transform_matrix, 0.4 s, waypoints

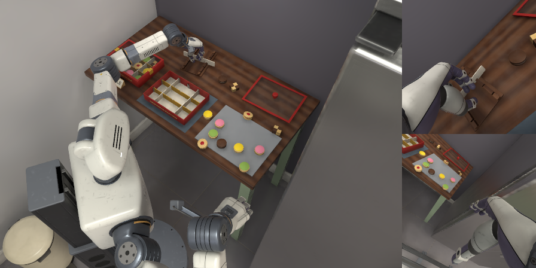R 320 -231 335, 0 0 -100, 82 57 0, 96, tips 15 -12 123, 21 106 124, 4 106 125, -13 107 122, -28 104 102. L 525 641 78, 1 0 -100, -94 -35 -1, 16, tips 15 -31 124, 24 -62 125, 6 -63 125, -10 -40 66, -21 -39 59. Base. Camera 166 -507 1238, 17 52 -83, 94 -33 -1
right matrix: -0.573 0.819 0.002 0.320 0.819 0.573 0.001 -0.231 0.000 0.002 -1.000 0.335; gripper: 0.096; thumb: 0.015 -0.012 0.123; index: 0.021 0.106 0.124; middle: 0.004 0.106 0.125; ring: -0.013 0.107 0.122; little: -0.028 0.104 0.102
left matrix: 0.350 -0.937 0.015 0.525 -0.937 -0.350 -0.004 0.641 0.009 -0.013 -1.000 0.078; gripper: 0.016; thumb: 0.015 -0.031 0.124; index: 0.024 -0.062 0.125; middle: 0.006 -0.063 0.125; ring: -0.010 -0.040 0.066; little: -0.021 -0.039 0.059
base: 0.000 0.000 0.000

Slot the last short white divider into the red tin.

right matrix: -0.573 0.819 0.001 0.320 0.819 0.573 0.001 -0.230 0.000 0.001 -1.000 0.336
left matrix: 0.659 -0.752 0.001 0.553 -0.752 -0.659 0.001 0.690 0.000 -0.001 -1.000 0.060; middle: 0.007 -0.063 0.125
